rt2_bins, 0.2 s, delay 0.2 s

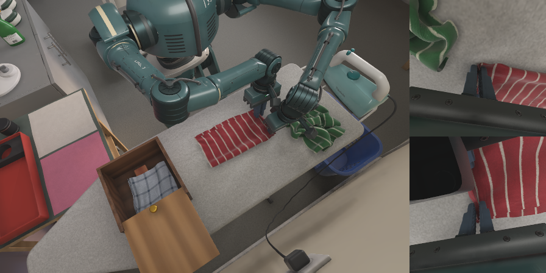R 380 96 133, 16 -7 -99, -6 -100 6, 8. L 458 94 134, -15 -5 -99, -6 -100 6, 5. Base. Camera 660 -254 813, -40 19 -90, 52 85 -6

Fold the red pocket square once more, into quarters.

0 128 126 128 128 128 128 241 128 126 128 128 128 128 245 128 128 128
